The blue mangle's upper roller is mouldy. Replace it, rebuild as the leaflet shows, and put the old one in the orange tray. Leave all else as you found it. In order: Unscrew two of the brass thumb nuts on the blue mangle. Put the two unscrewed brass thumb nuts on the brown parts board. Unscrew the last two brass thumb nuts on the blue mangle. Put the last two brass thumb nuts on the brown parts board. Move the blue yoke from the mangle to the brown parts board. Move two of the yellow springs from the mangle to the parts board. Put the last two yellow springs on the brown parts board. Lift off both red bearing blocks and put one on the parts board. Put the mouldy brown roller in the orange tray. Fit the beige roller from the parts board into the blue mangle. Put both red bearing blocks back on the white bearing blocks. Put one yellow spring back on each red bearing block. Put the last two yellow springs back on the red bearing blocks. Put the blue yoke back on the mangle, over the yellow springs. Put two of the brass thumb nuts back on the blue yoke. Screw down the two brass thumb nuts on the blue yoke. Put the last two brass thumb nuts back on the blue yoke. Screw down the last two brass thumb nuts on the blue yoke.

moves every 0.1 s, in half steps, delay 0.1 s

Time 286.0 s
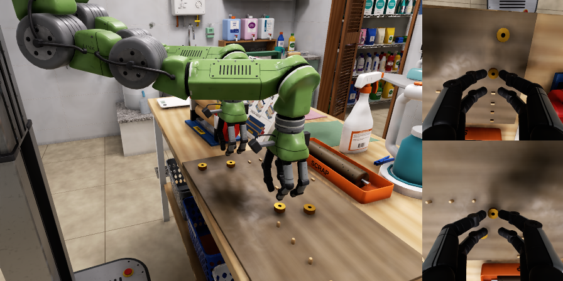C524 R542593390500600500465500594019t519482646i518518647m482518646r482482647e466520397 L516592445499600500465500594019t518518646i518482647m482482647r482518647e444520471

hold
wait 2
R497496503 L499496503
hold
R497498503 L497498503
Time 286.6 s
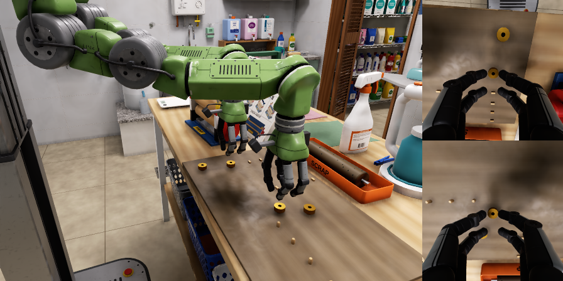C524 R542592390500600500465500594019t519482646i518518647m482518646r482482647e466520397 L517592445500600500465500594019t518518646i518482647m482482647r482518647e444520471

hold
R496498501
R496502501 L496502501
R494524502 L497524503
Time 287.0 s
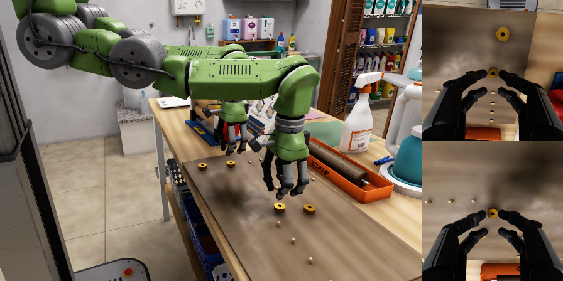C524 R542593390500600500465500594019t519482646i518518647m482518646r482482647e465520397 L516592445500600500465500594019t518518646i518482647m482482647r482518647e444520471

R494548500 L496548506499502498500
R496554499497500499500 L495556504
R498544501t500502500i500497500m500498500r500503500 L496546501t500498500i500503500m500503500r500497500
R497524503t500504500i500495500m500496500r500505500 L496526501t500495500i500505500m500505500r500495500
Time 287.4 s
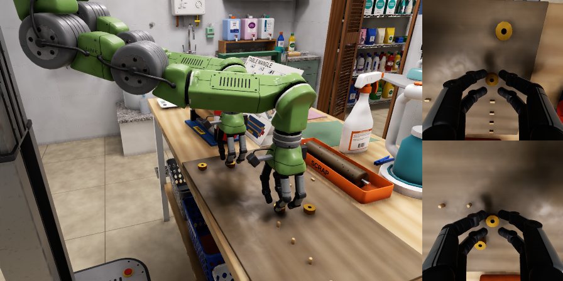C524 R542602390499600500465500594019t519482646i518517647m482518646r482482647e466523397 L516602445500600500466500594019t518518646i518482647m482482647r482518647e445521471

Rr500505500 Li500506500r500495500
Rt500504500i500495500m500496500r500505500 Lt500495500i500506500m500505500r500494500
Rt500504500i500495500m500496500r500505500 Lt500495500i500506500m500505500r500494500
Rt500504500i500495500m500496500r500505500 Li500506500m500505500r500494500
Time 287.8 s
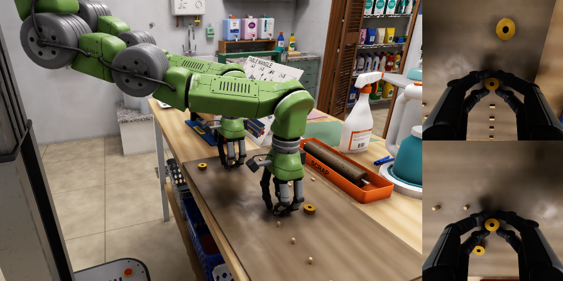C524 R541604390500600499465501594009t519487646i518512647m482514646r482488647e466524397 L516604445500600500466500594008t518512646i518489647m482488647r482512647e445522471

Rt500504500i500495500m500496500r500506500 Lt500495500i500506500m500505500r500494500
Rt500504500i500495500m500495500r500506500 Lt500495500i500505500m500505500r500495500
Rt500504500i500495500 Lm500505500
Rt500504500m500495500 Lt500497499i500506498m500505498r500494498
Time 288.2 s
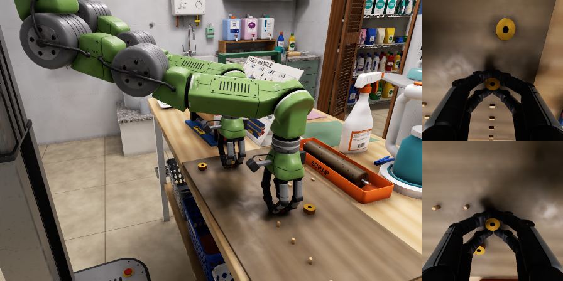C524 R542604390500600499465501594000t519492646i518507647m482509646r482493647e466524397 L516604445500600500466500594000t518507647i518493648m482492647r482507647e445521471

Rt500501500i500497499m500498500r500503499 Lt500493496i500513494m500512495r500487494
Rt500505498i500491496m500492497r500510496 Lt500489495i500518491m500517492r500482491
Rt500509496i500485493m500487494r500515493 Lt500492497i500513494m500512495r500487494
Rt500511495i500483492m500484492r500518491
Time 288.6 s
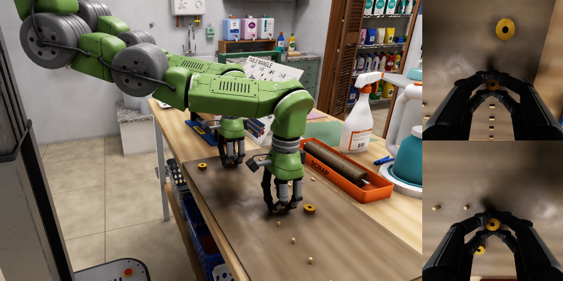C524 R542604390500600499465501594000t519493647i518506647m482507647r482495647e466524397 L516604446500600500466500594000t519504646i518498646m482496646r482502646e445522471

R498496501 L498496501
R498486501t500509496i500486493m500487494r500515493 L496486501t499494497i500510495
R496472501500498500500t500507497i500489495m500489495r500512494 L495472504500498500500t499495498i500506497m500507497r500493497
R494456513500490500500 L494456513500492500500t499494497i500510495m500510495r500490495
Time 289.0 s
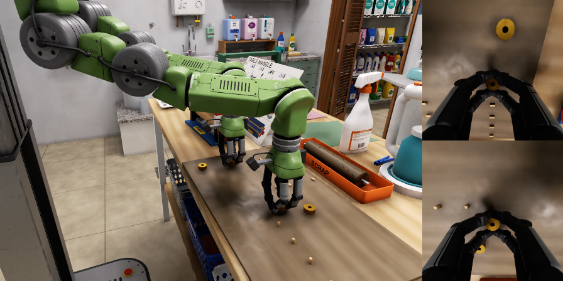C524 R542603390500600499465501594000t519493646i518505647m482507647r482495647e466524397 L516603446500600500465500594000t519504646i518498646m482496646r482502646e445522471

R490442527500480500500 L492440526500482500500t500493497i500511495r500489495
R489428546500466500500i500488494r500513494 L487428547500468500500
R485420560500454500500t500509496i500486493m500487494r500515493 L484422563500458500500t499492496i500512494m500512494r500488494
R484418569501448502500t500510495i500485492m500486493r500516492 L483420572501452502500t499491495i500514493m500514493r500487493
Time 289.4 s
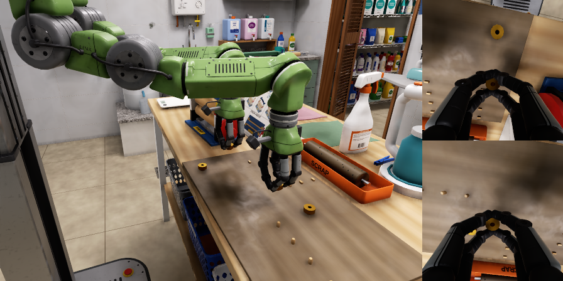C524 R540590397501600499448501585000t519493647i518505647m482507647r482495647e463521399 L515589453501600500450501586000t519504646i518498646m482496646r482502646e441524475

R484418569501448502500i500484492m500485493r500517492 L483418572501450502500t499490495i500515492m500515492r500486492
R484418569501448502500 L484418569501450502500m500515493
R483418567501446502500 L486416569501450502500t499491496i500511494m500513494r500489494
R484418569501446502500r500517491 L487416570501450504500m500512494
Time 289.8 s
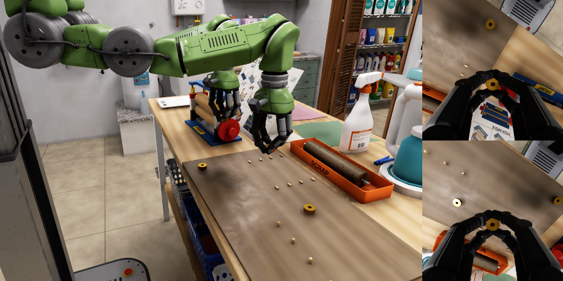C524 R537572412501600499419501559000t519494646i518505647m482507647r482496647e460516404 L512572468501600499422502563000t519505646i518498646m482496646r482502646e436524482

R485420571501444502500 L485420573501450504500t499490495i500515492m500515492r500486493
R482432576501440502500 L483434578501446502500
R481448583501436502500 L481450585501440502500
R480470588499434503500 L480472588501438502500
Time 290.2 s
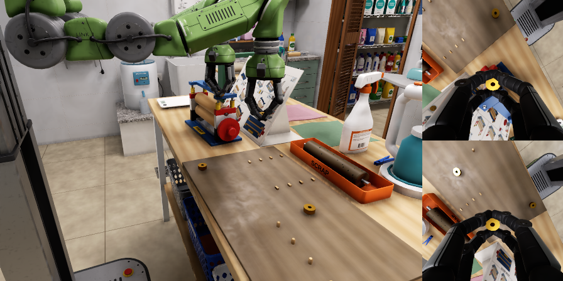C524 R534557427501600500402501520000t519494646i518505647m482507647r482496647e460510409 L509557484501600499404501528000t519505646i518498646m482496646r482502646e435519488

R480486588501432502500 L481488590501436502500
R480498588501432502500 L481496590501436502500
R482498587500434500500 L480498588501438502500t499492496i500510494m500511494r500490494
R481498585500434500500 L480500588501438502500
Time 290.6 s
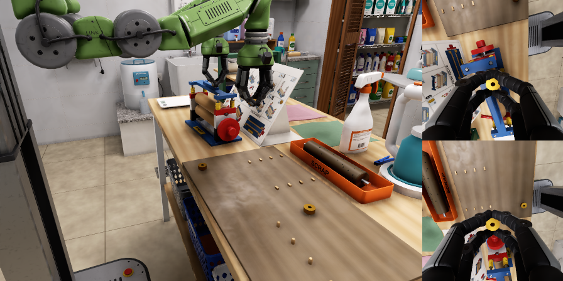C524 R530555446500600499405499470000t519494646i518505647m482507647r482496647e460509416 L505554503501600500402501481000t519505646i518498646m482496646r482502646e433519496

R481498583502434499500 L480500588501440502500t499491496i500511494m500513494r500488494
R479498584502432499500 L480498588500440500500t499490495i500515493m500514493r500485493
R479498586502434499500 L479498586500438500500i500513493r500487493
R481498585502434499500 L481500585503438501500i500515493r500485493
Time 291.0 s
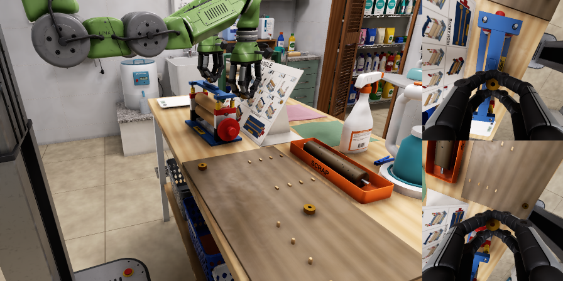C524 R527555465500600499431499427000t519494646i518505647m482507647r482496647e462509425 L501554522501600499420500439000t519504646i518498646m482496646r482502646e431520503

R481498583500434500500 L482500587503438501500t499491496i500512494m500513494r500488494
R481498583500434500500 L482498587500438500500t499490496i500515493m500515493r500486493
R482498583503434501500 L481498583500440500500t499492496i500511494m500513494r500489494
R484500576503440501500 L482498576502446499500t499494497i500508496m500509496r500492496
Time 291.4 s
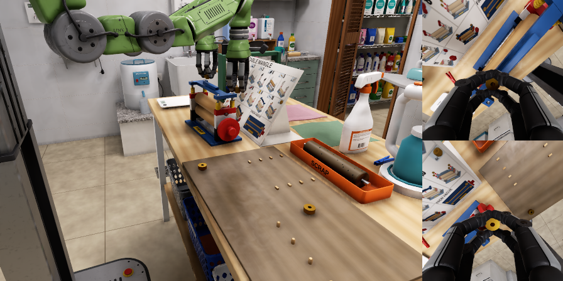C524 R523555483500600499474499403000t519494646i518505647m482507647r482496647e464509435 L497555541500600499457499410000t519504647i518498646m482496646r482502646e431520511

R485502565502448499500e513516544 L483498567502452499500t499490495i500515492m500515493r500485493e498476530
R486504551502456499500 L487502553502460499500
R488508538502466499500 L490508537502468499500m500515492
R492508520502480499500 L493508522502482499500
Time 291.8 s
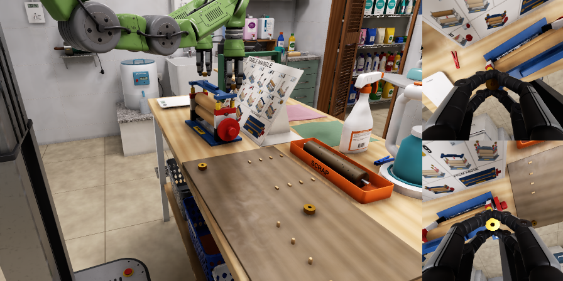C524 R520556497500600499511499401000t519494646i518505647m482507647r482496647e466511444 L494556554500600499489499401000t519505646i518498646m482496647r482502647e430517518

R498502505 L496500508502494499500t500496498i500505497m500507496r500496497
Lt500495498r500495497
Lt499489495i500515492m500515492r500485492
L498498494500500500500t499490495
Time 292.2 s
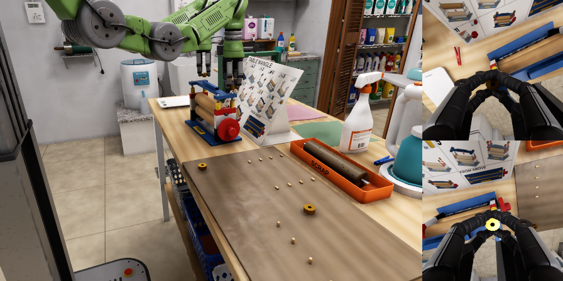C524 R520557499500600500517500401000t519494646i518505647m482507647r482496647e467515446 L494556557500600500494500400000t519504646i518498646m482496646r482502646e430518519

Lt499493497i500509496m500510496r500491496
Lt499495497i500507496m500508496r500493496
R498500494 Lt499490495i500515492m500515492r500485492
hold
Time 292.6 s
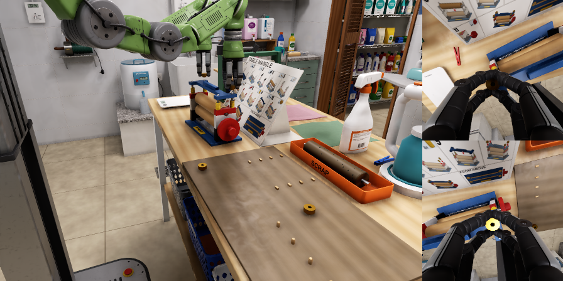C524 R520557499500600500517500401000t519494646i518505647m482507647r482496647e467515446 L494557557500600500494500400000t519504646i518498646m482496646r482502646e430518519

R498498494 Lm500515493
L497496497
Lt499493496i500508495m500511495r500491495
Lt499489495i500515493m500515492r500486492
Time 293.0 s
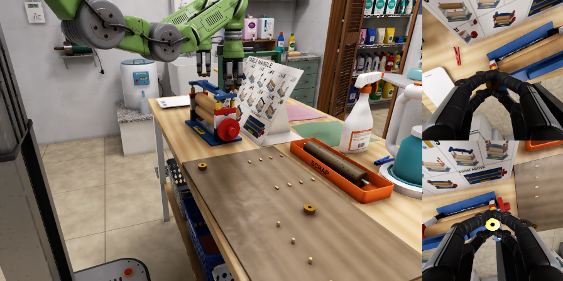C524 R520557499500600500517500401000t519494646i518505647m482507647r482496647e467516446 L494556557500600500494500400000t519505647i518498646m482496647r482502646e430518519

hold
hold
hold
hold
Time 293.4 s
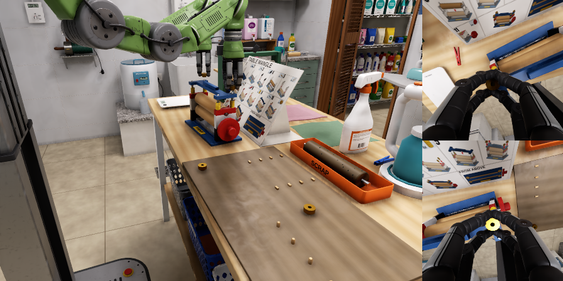C524 R520557499500600500517500401000t519494646i518505647m482507647r482496647e467516446 L494556557500600500494500400000t519505647i518498647m482496646r482502646e430518519

R499500496 L495500491t499495497i500505496m500507497r500495497
R500502494 L492502488
R500502494 L492504490t499489495i500515492m500515493r500485493
R499502496 L495504493r500485493
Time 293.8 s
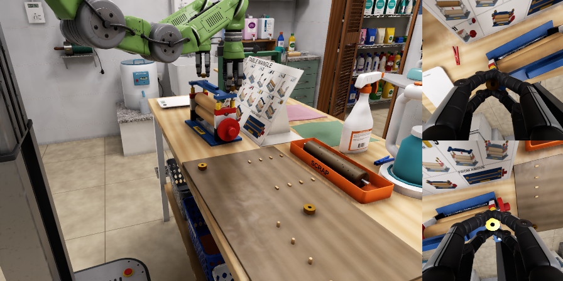C524 R520557498500600500517500401000t519494646i518505647m482507647r482496647e467516446 L493557556500600500494500400000t519504646i518498646m482496646r482502645e430519519

R497504497 L499504496501500502500
R497506497 L499508498m500515492
R499514496 L499516498m500516492
R499520498 L497520497
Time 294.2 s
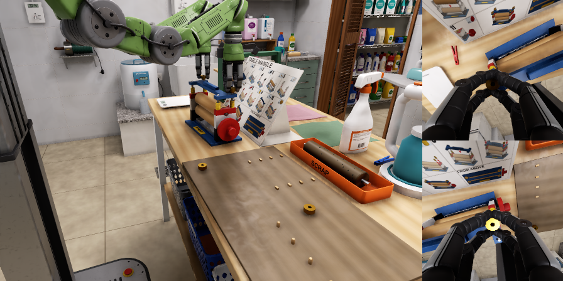C524 R520559498500600500517500401000t519494646i518505647m482507647r482496647e467518446 L493559555500600500494500400000t519505647i518498646m482495647r482501646e430520518

R499516498t499508496i500486493m500487494r500514493 L497518497
Rt499507497i500489495m500490495r500510495 L497512497
Rt499507497i500489495m500489495r500511495
Rt500508496i500488494m500487494r500513494
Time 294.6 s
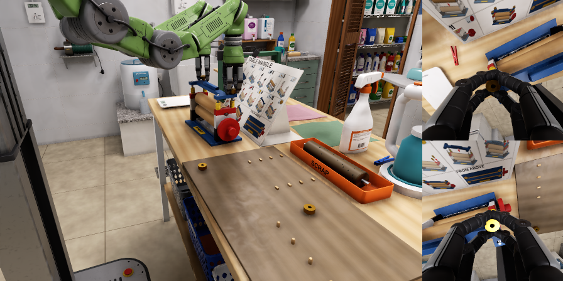C524 R520561498500600500517500401000t519494646i518502646m482505645r482499645e468520446 L493560555500600500494500400000t519506647i518500645m482494647r482501646e429521518

Rt500509495i500487493r500513493
L499510496
R498508494t499509496 Lt500495498i500500499m500505498r500497499
Lt500487494i500512494m500515493r500485493
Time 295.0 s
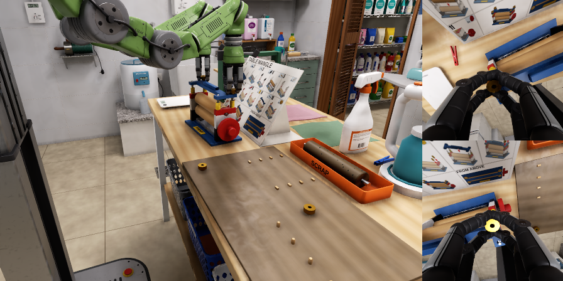C524 R520561498500600500517500401000t519494645i518502645m482505645r482499645e468520446 L493561555500600500494500400000t519506648i518501645m482496646r482502646e430521518

L497510497i500513494
L499510496t499488494
R500508494
L498510494r500485492
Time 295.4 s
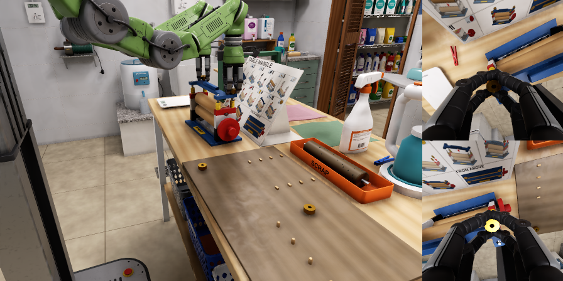C524 R520561498500600500517500401000t519494646i518501645m482505645r482499645e468521446 L493561555500600501494501400000t519506648i518500645m482496646r482502646e430521518

hold
hold
hold
R498496494 L497494497t499494497i500500499m500505498r500497498
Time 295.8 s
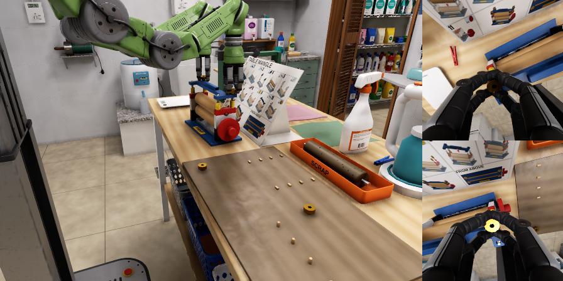C524 R520561498500600500517500401000t519494646i518501645m482505645r482498645e468521446 L493561555500600501494501400000t519507648i518501645m482496646r482502646e430521518

R498486494 L497480499500504500500
R499478498t500509496i500490495m500489495r500512495 L494476502499516498500t499487493i500513493m500515492r500484492
R497474499t500507497i500492496m500491496r500509496 L488482502499526498500
R493482498 L484490503500534500500
